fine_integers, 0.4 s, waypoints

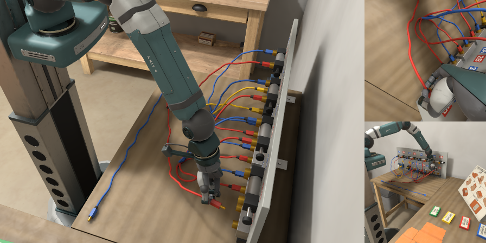R 633 -310 132, 22 -71 -67, 23 70 -67, 0, tips 18 39 104, 19 55 107, 7 45 62. Base. Camera 694 -741 874, -21 67 -71, 95 30 0
63346,-30956,13249,1813,26246,-10953,0,1760,3903,10448,1890,5500,10685,659,4533,6230,0,0,0

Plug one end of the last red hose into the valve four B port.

63800,-31806,6595,-1335,26422,-10970,74,2062,5802,9349,2290,3700,9485,660,4542,6233,1,-1,2
